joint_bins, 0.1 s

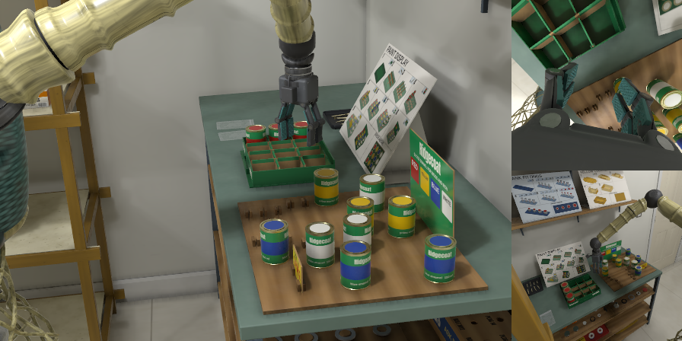R joints 119 25 38 92 -59 -55 31, 815 -157 1000, 0 0 -100, 23 -97 0, 71. Torso joints 734. Base. Camera -255 -1405 1574, 55 74 -37, 79 -61 -5

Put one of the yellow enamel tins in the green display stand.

130 135 125 131 125 129 125 162 128 128 128 128
